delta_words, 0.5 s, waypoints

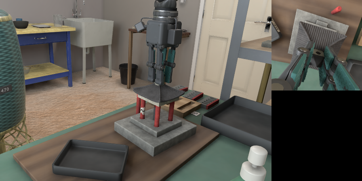R 77 194 634, 0 100 0, 74 0 67, 21. Camera 387, 2 36 93, 100 -5 0

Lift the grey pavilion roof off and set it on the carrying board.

R up 12 near 1 tipaway 0 close 21
